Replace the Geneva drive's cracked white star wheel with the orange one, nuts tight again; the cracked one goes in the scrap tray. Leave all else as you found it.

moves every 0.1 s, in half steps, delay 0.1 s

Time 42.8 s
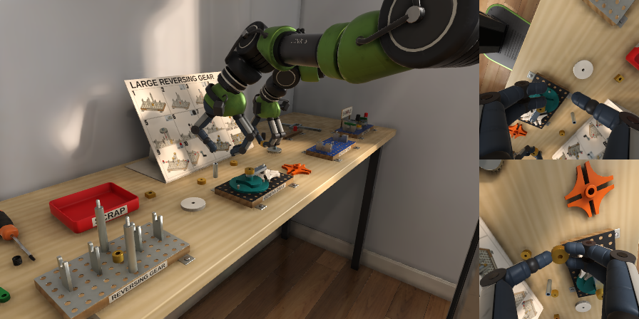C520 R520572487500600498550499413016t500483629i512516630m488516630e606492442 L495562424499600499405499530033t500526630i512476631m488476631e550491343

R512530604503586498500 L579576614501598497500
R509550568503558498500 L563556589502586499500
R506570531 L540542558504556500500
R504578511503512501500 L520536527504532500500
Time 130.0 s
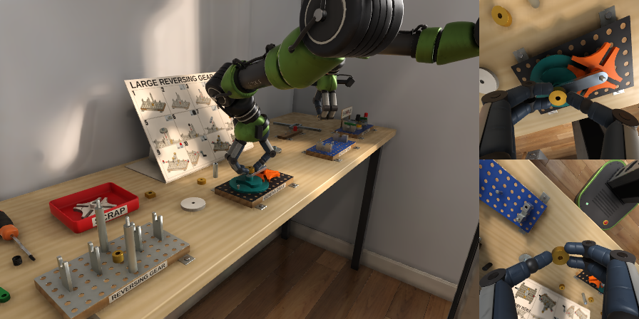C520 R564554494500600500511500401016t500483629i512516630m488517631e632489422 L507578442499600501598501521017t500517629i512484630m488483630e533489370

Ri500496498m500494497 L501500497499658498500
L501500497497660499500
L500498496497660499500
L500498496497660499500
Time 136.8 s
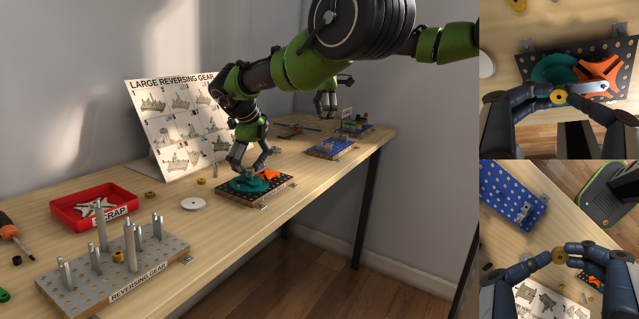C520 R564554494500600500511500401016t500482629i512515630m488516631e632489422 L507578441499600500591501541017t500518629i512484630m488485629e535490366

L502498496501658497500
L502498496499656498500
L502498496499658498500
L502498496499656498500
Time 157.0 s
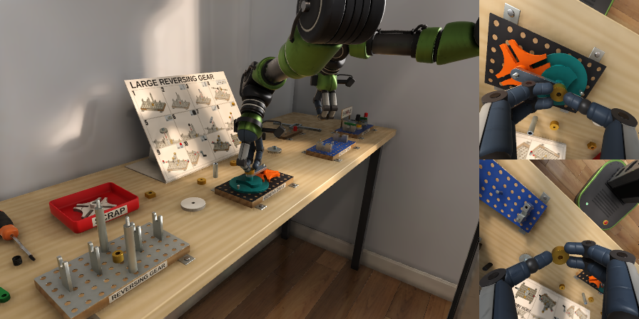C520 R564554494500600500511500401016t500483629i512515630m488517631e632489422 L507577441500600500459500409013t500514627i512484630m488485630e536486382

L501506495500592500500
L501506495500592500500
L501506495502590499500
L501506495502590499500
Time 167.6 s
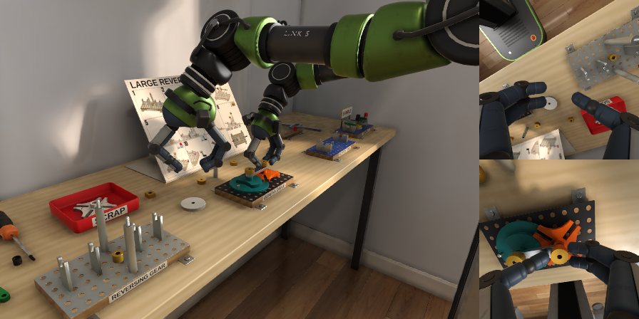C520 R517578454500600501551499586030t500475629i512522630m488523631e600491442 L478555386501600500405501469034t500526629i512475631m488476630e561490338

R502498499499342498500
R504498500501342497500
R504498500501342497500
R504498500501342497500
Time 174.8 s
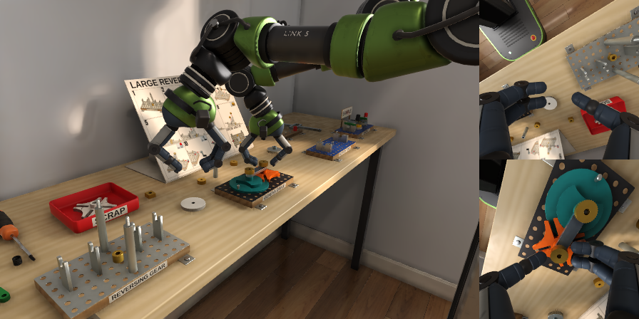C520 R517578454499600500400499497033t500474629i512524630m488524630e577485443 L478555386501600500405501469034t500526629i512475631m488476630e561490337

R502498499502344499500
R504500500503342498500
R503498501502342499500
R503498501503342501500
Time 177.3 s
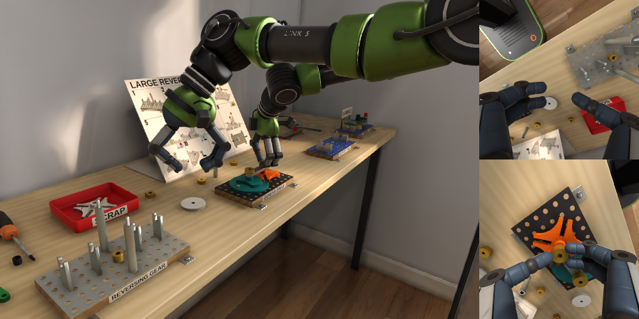C520 R517578454499600499531499405016t500483628i512516630m488516630e603491437 L478555386501600500405501469034t500526629i512475631m488476630e561490337

R503502498502658499500
R503500498501658497500
R503500498499658498500
R503500498499658498500
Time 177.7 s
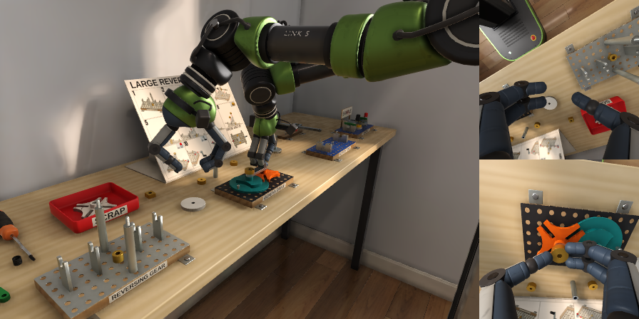C520 R517578454499600500436499423016t500483628i512516630m488516629e584487439 L478555386501600500405501469034t500526629i512475631m488476630e561490338

R502500496499658498500
R502500496497658499500
R502500496497658499500
R501500497496658500500
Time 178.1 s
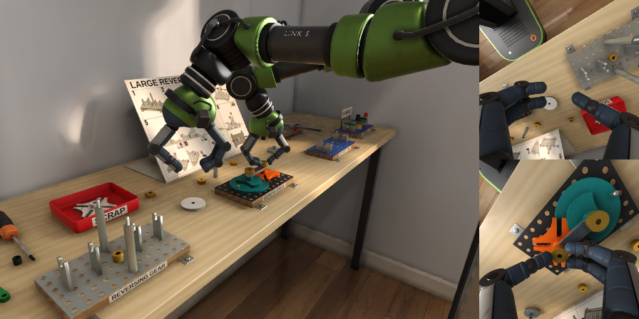C520 R517578454499600501400499502016t500483628i512516630m488516629e578485443 L478555386501600500405501469034t500526629i512475631m488476630e561490337

R501500497496660500500i500494497
R501500497496660500500
R501500497498660501500
R499500498498658501500
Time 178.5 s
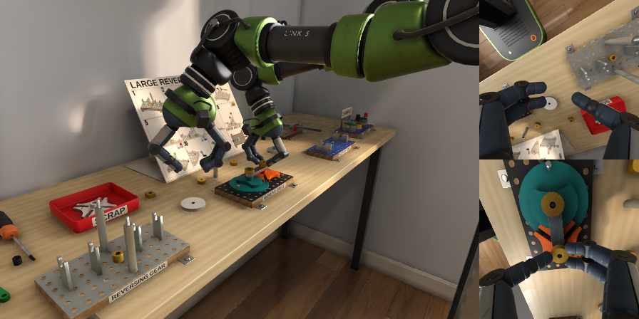C520 R517578454500600501440499580016t500483628i512516630m488516629e584487446 L478555386501600500405501469034t500526629i512475631m488476630e561490337

R499500498497658502500
R499500498498660504500
R499500498498660504500
R500500500498660504500
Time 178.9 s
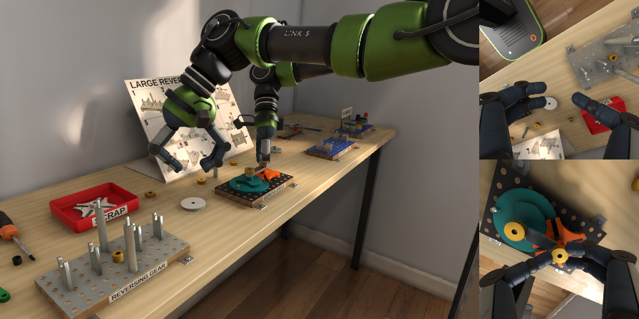C520 R517578454501600502524498597016t500483628i512516630m488516629e599491442 L478555386501600500405501469034t500526629i512475631m488476630e561490337

R500500500498656504500
R500500500499642503500
R500500500500626504500
R500500500500602504500t500504499i500495498m500497499
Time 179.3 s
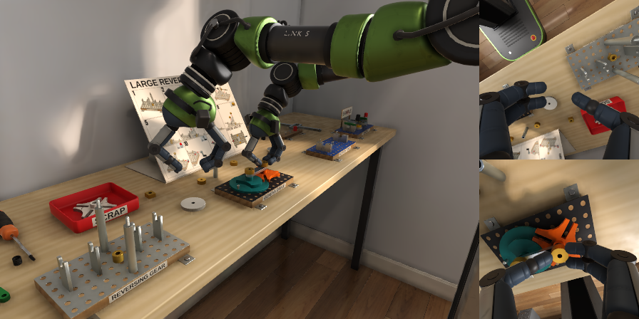C520 R517578454502600500589498545016t500483628i512516630m488516629e610492438 L478555386501600500405501469034t500526629i512475631m488476630e561490338

R500500500500542504500t500501499i500498499m500499499
R502500499499474503500t500499500i500501500m500501500
R502500499501422502500t500498500i500502500m500502500
R502500499501386502500t500497500i500504500m500504500
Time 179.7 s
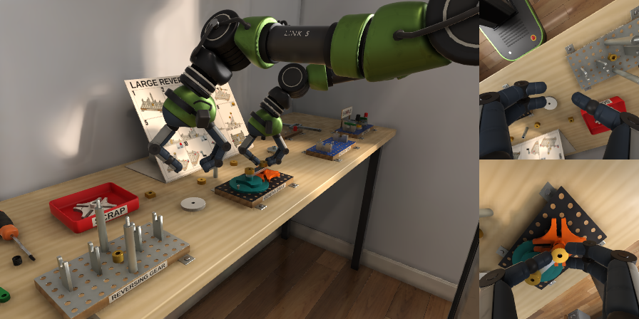C520 R517578454501600500596499527018t500481629i512517630m488516629e611492438 L478555386501600500405501469034t500526629i512475631m488476630e561490338

R501500497501364502500t500496500i500505500m500505500
R499496498498350501500t500494500i500506500m500506500
R499496498498344501500m500505501
R500496500498342501500i500503501m500504501
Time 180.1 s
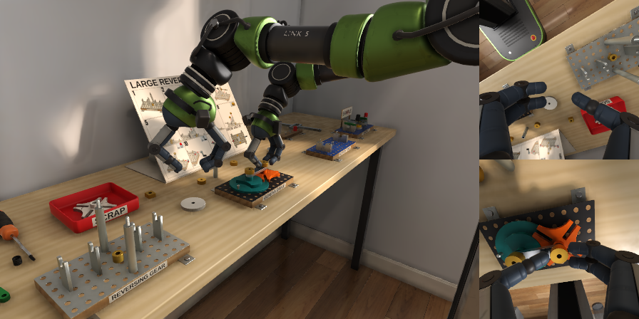C520 R517578454500600501551499586029t500476629i512522630m488522630e600491442 L478555386501600500405501469034t500526629i512475631m488476630e561490338

R502498499499342498500t500499501
R502496499499342498500
R502496499501342497500i500501500
R503496501501342497500
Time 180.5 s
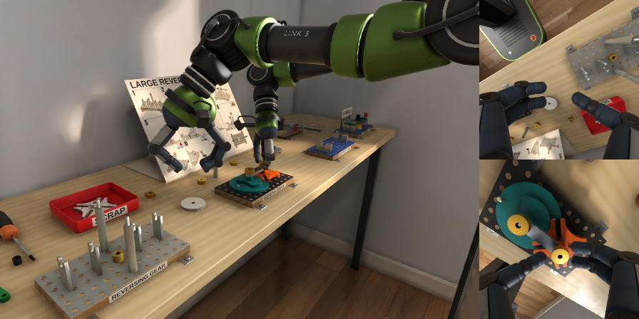C520 R517578454499600501465499594033t500474630i512524631m488524630e586487446 L478555386501600500405501469034t500526629i512475631m488476630e561490337

R503496501501342497500
R503498501501342497500
R502498499501344497500
R502498499502344499500
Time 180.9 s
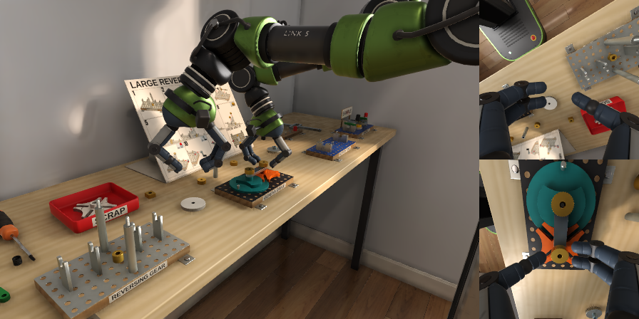C520 R517578454499600500405499530034t500474630i512525631m488525630e577485444 L478555386501600500405501469034t500526629i512475631m488476630e561490337

R500498500502344499500
R503498501502342499500
R503498501502342499500
R503498501502342499500
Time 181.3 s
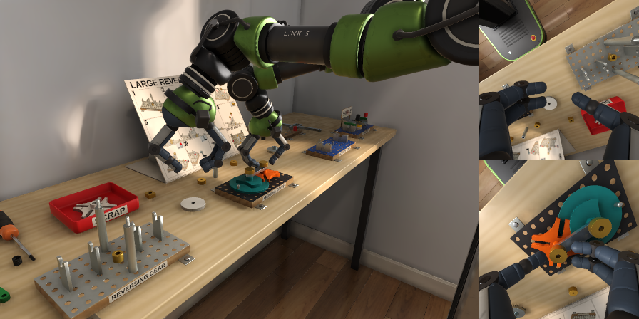C520 R517578454499600499417499445034t500474630i512525631m488525630e583487439 L478555386501600500405501469034t500526629i512475631m488476630e561490337

R503498501502344499500
R503498501503344501500
R503498501503342501500
R503498501501342502500
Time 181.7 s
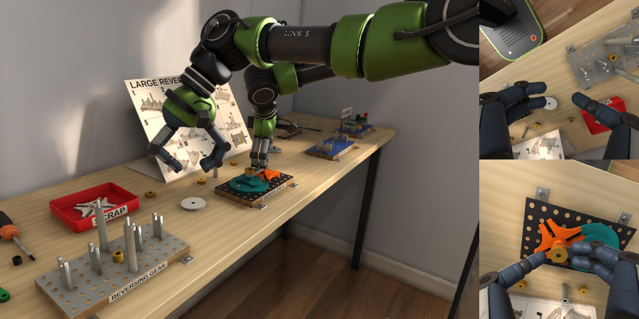C520 R517578454500600499491499400034t500474630i512525631m488525630e598491437 L478555386501600500405501469034t500526629i512475631m488476630e561490337

R503498501501346502500t500505500i500496500m500496500
R502498499501360502500t500512500i500488500m500488500
R502500499500376504500t500512500i500488500
R500500500500394504500t500502499i500499500m500499500
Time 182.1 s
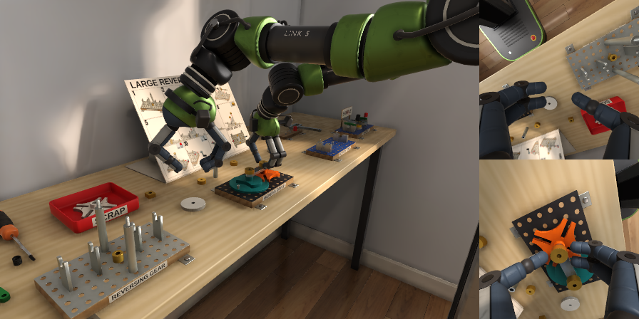C520 R517578454502600500570499428021t500480630i512519631m488518631e610492437 L478555386501600500405501469034t500526629i512475631m488476630e561490338

R500500500499428503500t500502497i500501499m500501499
R500498500499462503500t500505495i500499497m500500498
Rt500507495i500496497m500497497
R503498498t500505497
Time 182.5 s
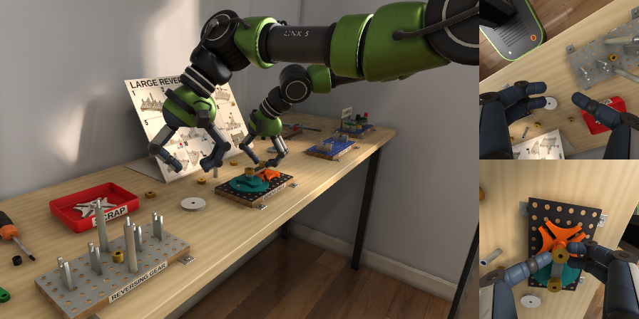C520 R517578454500600500592500460018t500482628i512518630m488517630e613492437 L478555386501600500405501469034t500526629i512475631m488476630e561490338

Rt500505499i500495499m500495499
Rt500503500i500496499m500496499
R503500498500518500500
R503500498500550500500
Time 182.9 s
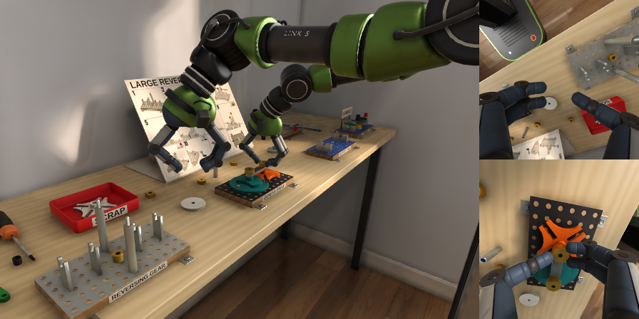C520 R517577454500600500592500461017t500483628i512517630m488517630e614492437 L478555386501600500405501469034t500526629i512475631m488476630e561490337

R502500499500580500500t500504498
R502500499500606500500t500505498i500496498
R502500499500630500500t500506497m500496498
R502500499501646502500t500507497i500495497
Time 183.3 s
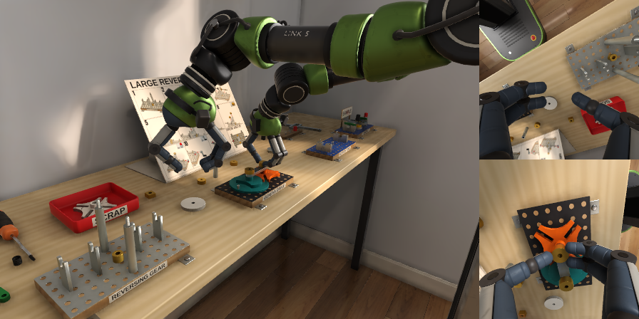C520 R517578454500600499559499420016t500483628i512516630m488516630e608492437 L478555386501600500405501469034t500526629i512475631m488476630e561490338

R502500499503656501500
R503500498502658499500
R503500498502660499500
R502500499501660497500
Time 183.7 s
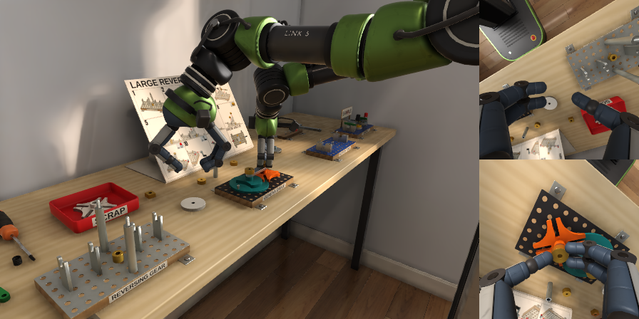C520 R517578454499600499487499401016t500483628i512516630m488516630e598491437 L478555386500600500405501469034t500526629i512475631m488476630e561490337

R502500499501660497500
R501500497501658497500
R501500497499658498500
R501498497499658498500
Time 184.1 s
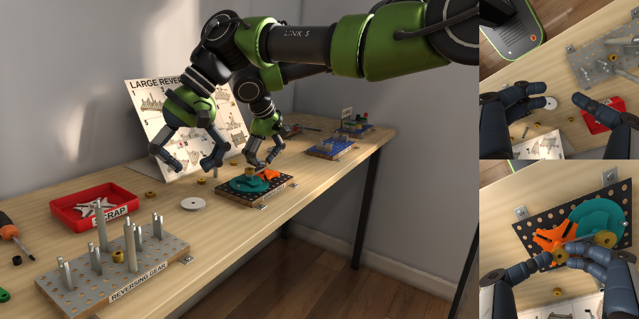C520 R517578454499600500409499459016t500483628i512516630m488516630e580486440 L478555386501600500405501469034t500526629i512475631m488476630e561490338

R501498497499658498500
R502500499499658498500
R502500499497660499500
R500500500498660501500
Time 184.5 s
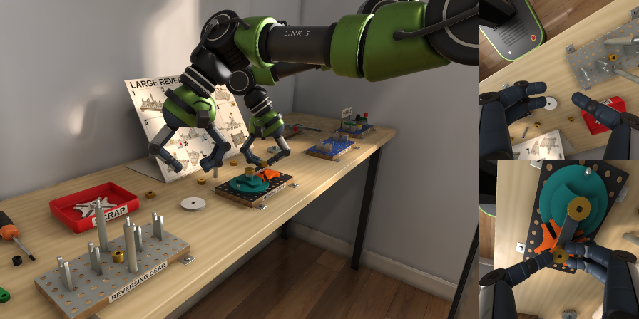C520 R517578454499600501411499545016t500483628i512516630m488517630e578485445 L478555386501600500405501469034t500526629i512475631m488476630e561490337

R500500500498660501500
R500500500497658499500
R500500500497658502500
R500500500497660502500
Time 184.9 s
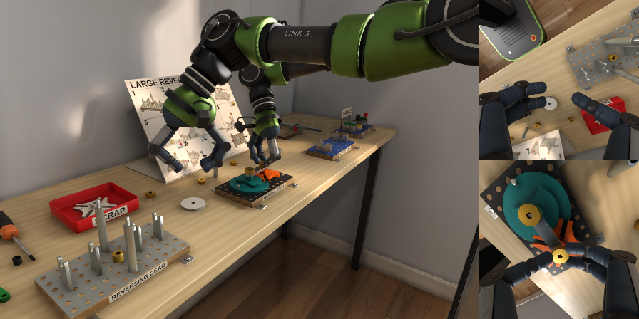C520 R517578454500600501479499598016t500483628i512516630m488517630e589488445 L478555386501600500405501469034t500526629i512475631m488476630e561490337

R502500499498660501500t500505498m500494497
R502500499498660501500
R502500499499660503500
R502500499499650503500
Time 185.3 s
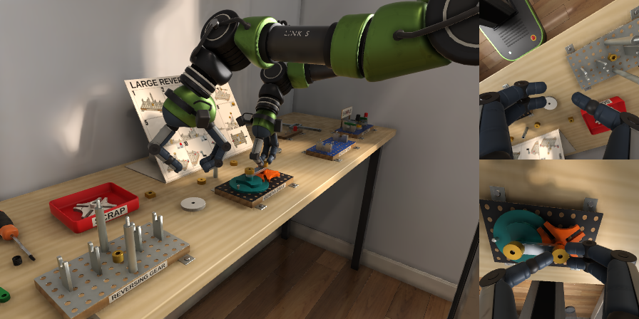C520 R517578454501600501555498583016t500483628i512516630m488517630e600491442 L478555386501600500405501469034t500526629i512475631m488476630e561490337

R502500499500634504500
R503500498499618503500
R503498498500574504500t500503499i500498499m500497499
R503498498499508503500t500501500i500500501m500500501
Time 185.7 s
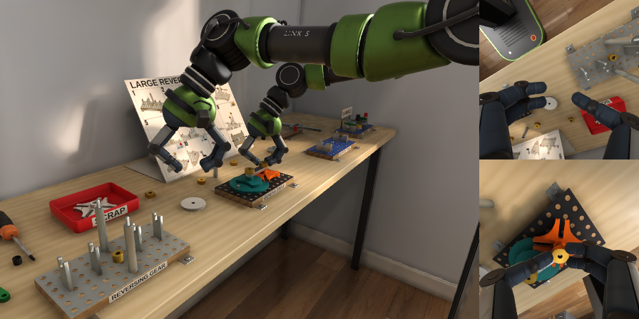C520 R517578454501600500598499518016t500483628i512516630m488517630e612492438 L478555386501600500405501469034t500526629i512475631m488476630e561490338

R502498496499446503500t500498500i500501500m500502500
R503500498500402500500t500497500i500503500m500503500
R502500496500372500500t500496499i500504499m500505499
R501500497500354500500t500494500i500507500m500506500
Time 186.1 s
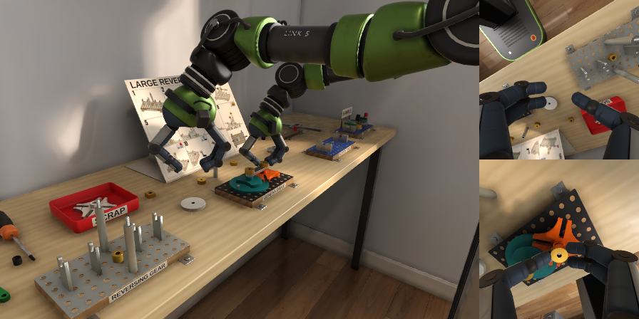C520 R517578454501600501583499556022t500480628i512519630m488520630e608492439 L478555386501600500405501469034t500526629i512475631m488476630e561490337

R499498498498346501500t500494500
R500496500498342501500t500496501
R500496500497342499500
R502496499499342498500
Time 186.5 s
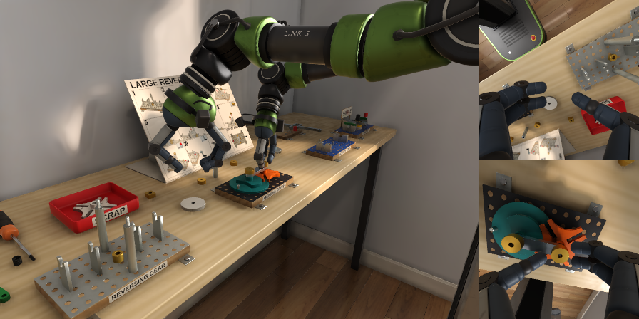C520 R517578454499600501509499600032t500474629i512524630m488524630e595490444 L478555386501600500405501469034t500526629i512475631m488476630e561490337

R502498499499342498500m500501501
R503498501501342497500
R503498501501342497500
R504496500501344497500
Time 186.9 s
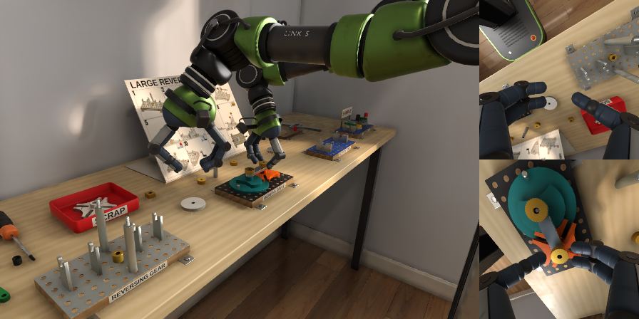C520 R517578454498600501427498569033t500474629i512524630m488525631e581486446 L478555386501600500405501469034t500526629i512475631m488476630e561490337

R503496498501344497500
R502498499501344497500
R502498499502342499500
R501498502502342499500
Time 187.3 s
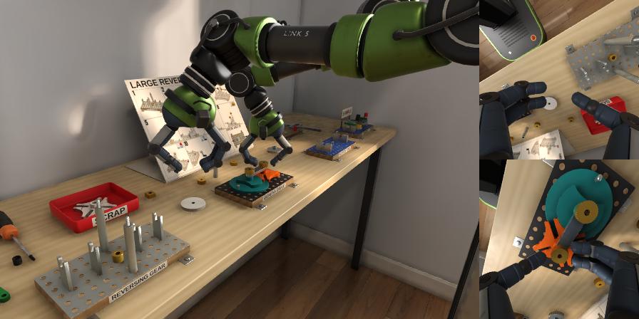C520 R517578454499600500401499486033t500474629i512524630m488525631e578485442 L478555386501600500405501469034t500526629i512475631m488476630e561490337

R503498501502342499500
R503498501502342499500
R503498501502342499500
R503498501503344501500
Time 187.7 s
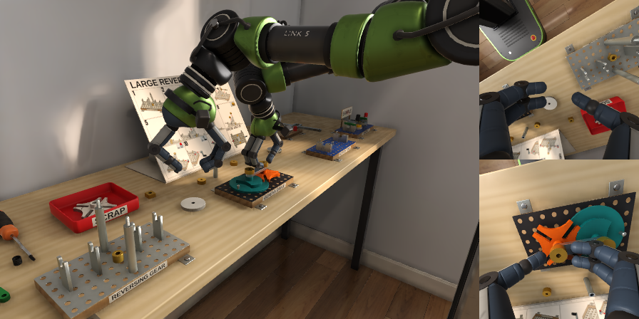C520 R517578454500600499449499414033t500474629i512524630m488525631e588488438 L478555386501600500405501469034t500526629i512475631m488476630e561490337

R503500501503344501500
R503500501503344501500
R502500499501342502500
R502498499501352502500t500508501i500492501m500491500
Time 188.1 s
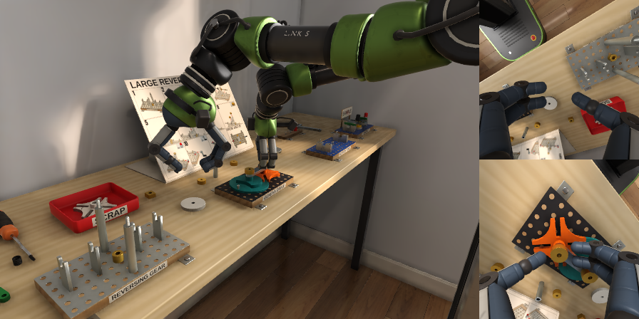C520 R517578454501600500536499407033t500474629i512524630m488525631e603491437 L478555386501600500405501469034t500526629i512475631m488476630e561490337

R502498499499368503500t500511501i500489501m500488500
R502498499499384503500t500512500i500489500m500489499
R500498500500410504500t500502499i500499499m500499499
R500498500500446504500t500503496i500499497m500500498
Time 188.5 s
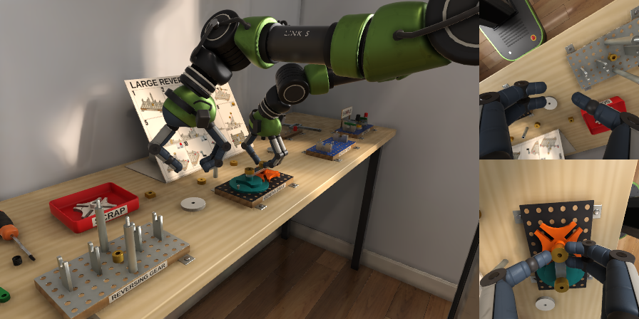C520 R517578454501600500588499452017t500482631i512516631m488515631e612492437 L478555386501600500405501469034t500526629i512475631m488476630e561490338

Rt500506494i500497496m500498497
Rt500503497i500498498m500498498
Rt500504499i500495499m500496499
R503498501500500500500m500495499
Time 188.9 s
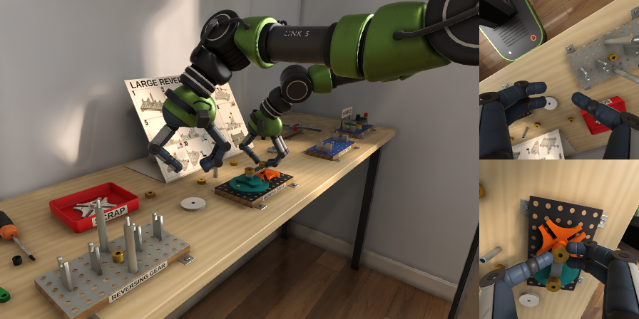C520 R517578454500600500592500461016t500483628i512517630m488517630e613492437 L478555386501600500405501469034t500526629i512475631m488476630e561490338

Ri500495498m500495498
R502500499
R502500499500504500500t500506497i500493497m500494497
R502502499500532500500t500509495i500491495m500491495
R503502501500566500500
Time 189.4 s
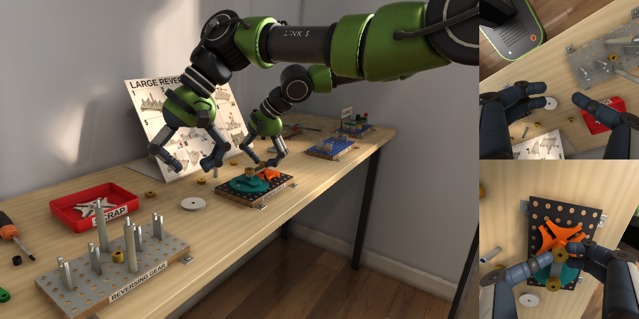C520 R517578454500600500591500458015t500484628i512517630m488516630e613492437 L478555386501600500405501469034t500526629i512475631m488476630e561490338

R504502500500602500500t500510495i500490495m500490495
R503502501500624500500t500509496
R503502501500642500500
R504502500501652502500t500507499
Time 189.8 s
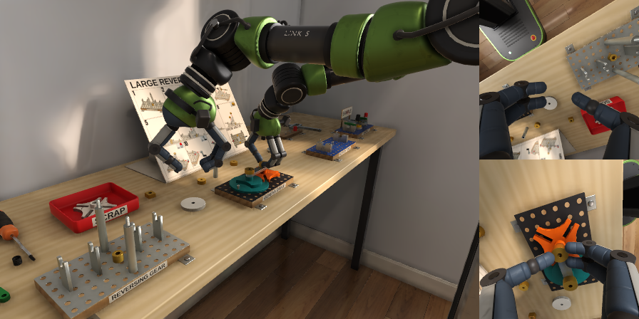C520 R517578454500600499549499413013t500486626i512516631m488516631e606492437 L478555386501600500405501469034t500526629i512475631m488476630e561490338

R504504500500658500500t500508497i500491495m500491495
R504504500502658499500
R503504498499658498500
R503504498499658498500
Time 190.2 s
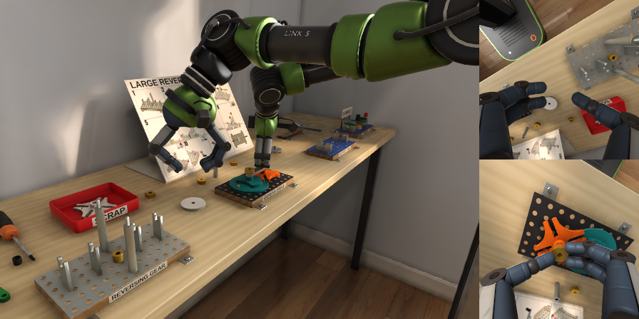C520 R517578454499600500463499407013t500486626i512516631m488516631e591489437 L478555386500600500405501469034t500526629i512475631m488476630e561490338

R503504498499658498500
R503504498499660498500
R502504496499660498500
R502504496497658499500
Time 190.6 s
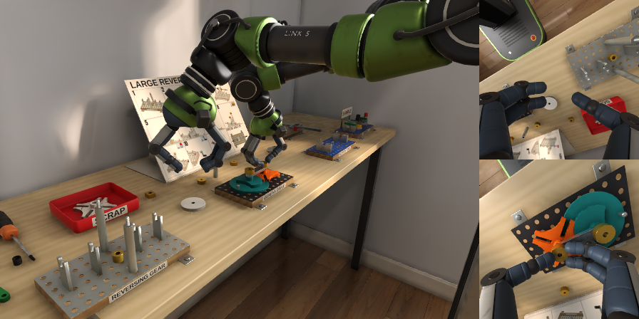C520 R517578454499600501408499461013t500486626i512516631m488516631e581486440 L478555386500600500405501469034t500526629i512475631m488476630e561490338

R502504496497644499500
R502504496497626499500
R502504496497610499500
R501504497497598499500
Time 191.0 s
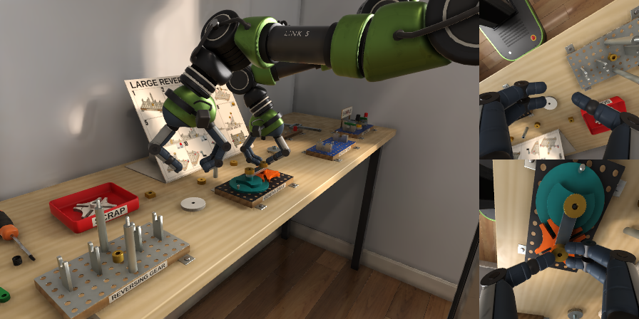C520 R517578454500600501411499545013t500486626i512516631m488516631e578485445 L478555386501600500405501469034t500526629i512475631m488476630e561490337

R501504497498594501500
R501504497498592501500
R501504497498592501500
R501504497498590501500
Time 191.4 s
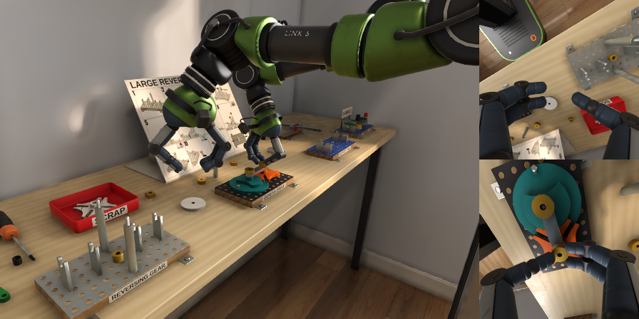C520 R517578454500600501446500584013t500486626i512516631m488516631e583487446 L478555386501600500405501469034t500526629i512475631m488476630e561490337

R501504497498590501500
R501504497500590500500
R501504497500592500500
R499504498501590502500
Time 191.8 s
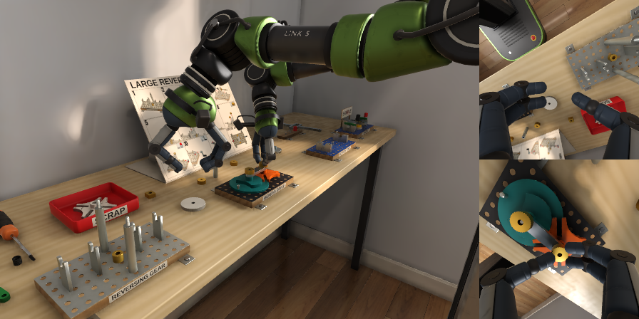C520 R517578454500600500487500599013t500486626i512516631m488516631e589488446 L478555386501600500405501469034t500526629i512475631m488476630e561490338

R501504497499576503500
R502500499500480500500
hold
hold
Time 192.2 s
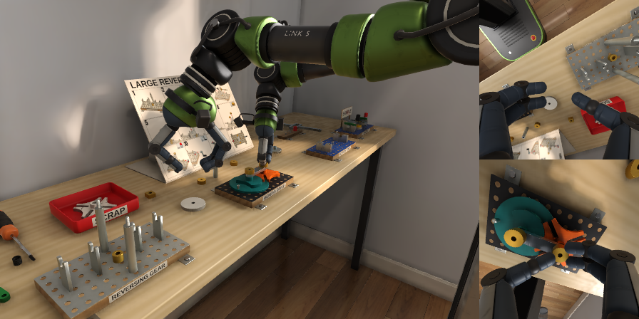C520 R517577454500600501503499600012t500486626i512515630m488516631e593489445 L478555386500600500405501468034t500526629i512475631m488476630e561490337

hold
hold
R503498498500502500500
hold
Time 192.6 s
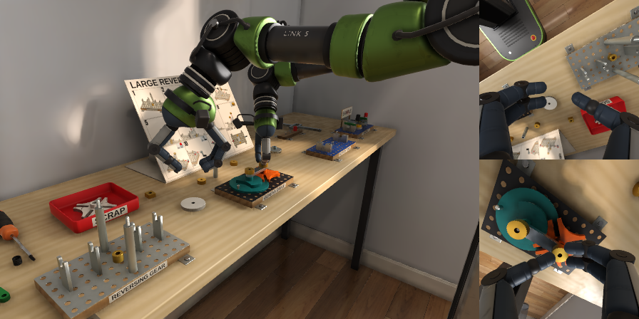C520 R517577454500600500498500600012t500486626i512515630m488516631e592489445 L478555386501600500405501469034t500526629i512475631m488476630e561490337

hold
hold
R502498499
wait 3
Rt500506497i500494498m500492496
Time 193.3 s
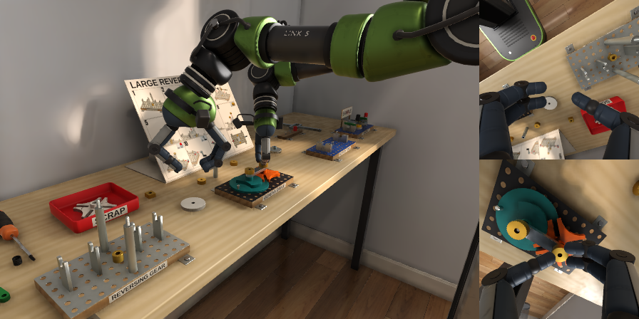C520 R517577454501600500498500600013t500486626i512516630m488517631e592489445 L478555386501600500405501469034t500526629i512475631m488476630e561490337

Rt500502499i500498499m500497499
Rt500499500i500501500m500501500
Rt500498500i500502500m500502500
Rt500496500i500504500m500504500
Rt500495500i500505500m500505500
Rt500492502i500508500m500507500
Rt500492502i500506500
Rt500494502
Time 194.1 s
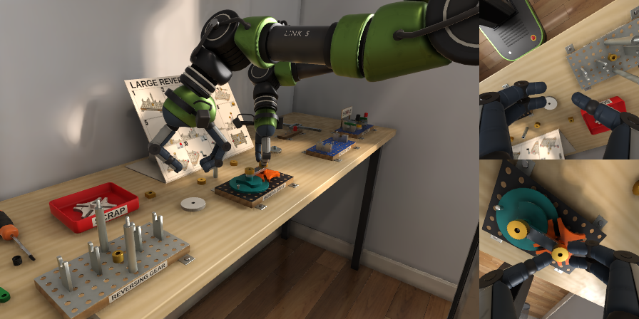C520 R517577454501600500498500600026t500479627i512522630m488523631e592489445 L478555386501600500405501469034t500526629i512475631m488476630e561490337

hold
Rt500498501
R503496501500498500500
R505490501
R515474505
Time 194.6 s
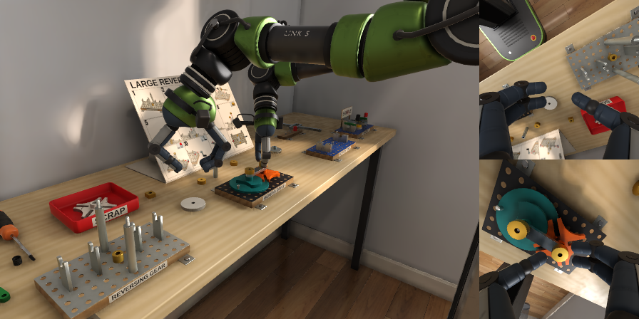C520 R517577454501600500498500600033t500474629i512524631m488525631e592489445 L478555386501600500405501469034t500526629i512475631m488476630e561490337

R529458514
R559438531
R591422549500502500500
R610422559500512500500
